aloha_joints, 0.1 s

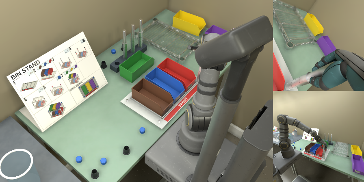R joints 45 4 -16 121 -11 18 18, 273 -377 168, 0 0 -100, 37 -93 0, 11, tips 11 27 104, 19 50 106, 3 51 106. Torso joints 579. Base. Camera -201 671 1146, 44 -51 -74, -75 -66 1
[0.779, 0.078, -0.280, 2.113, -0.199, 0.322, 0.315, 0.14, 0.011, 0.027, 0.104, 0.019, 0.050, 0.106, 0.003, 0.051, 0.106, 0.579, 0.000, 0.000, 0.000]

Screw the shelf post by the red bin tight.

[0.398, 0.144, -0.554, 2.061, -0.662, 0.533, 1.188, 0.00, 0.015, 0.038, 0.101, 0.017, 0.038, 0.102, 0.003, 0.045, 0.104, 0.580, 0.000, 0.000, 0.000]
